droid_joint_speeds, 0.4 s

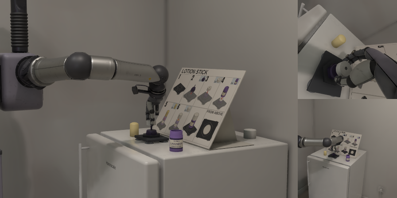R joints 143 82 30 92 -50 -68 -70, 437 -344 72, -2 -2 -100, 39 92 -2, 38, tips 13 14 105, 20 64 106, 5 64 106, -9 34 55. Torso joints 734. Base. Camera -403 -1761 320, 50 86 -10, 86 -51 0

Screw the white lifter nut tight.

[-0.59, -0.71, 0.16, -0.66, 0.35, -0.88, -1.64, 0.53, 0.000, 0.000, 0.000, 0.000, 0.000, 0.000, 0.000, 0.000, 0.000, 0.000, 0.000, 0.000, 0.000, 0.000, 0.000, 0.000]
